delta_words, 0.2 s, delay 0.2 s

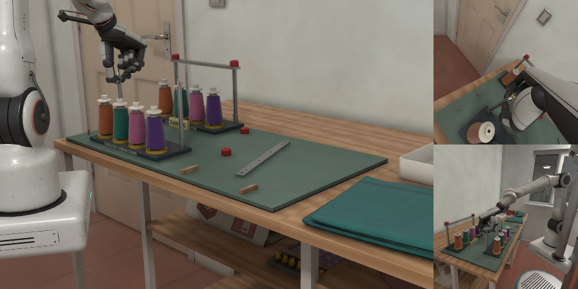R -293 299 1698, -1 100 0, 45 0 89, 0, tips 24 52 154, 26 81 156, 9 64 89, -14 61 80, -31 59 72. Base. Camera 466, -1 28 96, 100 3 0

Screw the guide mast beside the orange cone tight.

R left 1 up 1 near 2 tipnear 1 cw 26 tipright 1 open 1t501504498i501496498m500499501r500500500l501500501
